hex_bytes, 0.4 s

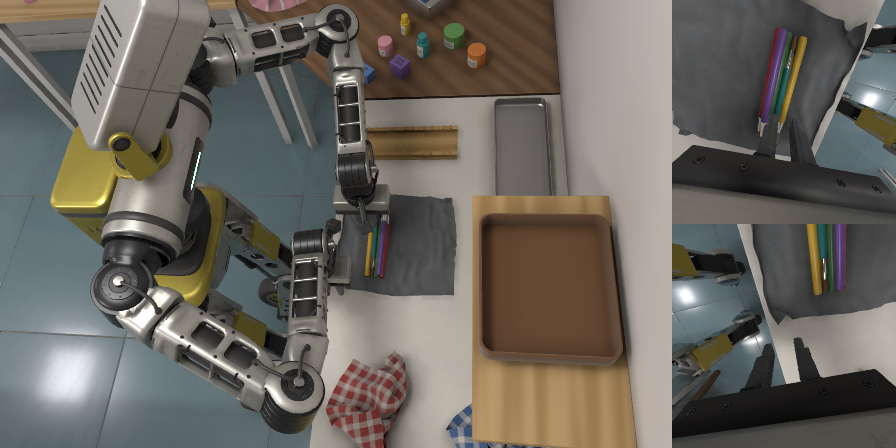R -215 1163 458, 0 100 0, 99 0 -11, 28. L -134 1164 610, 0 100 0, -99 1 10, 17. Base. Camera 1222, -15 88 46, 98 17 0

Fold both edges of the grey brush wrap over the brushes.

9FD7EE83F80A809800BE961BA328158097FC7FEBE6800800800
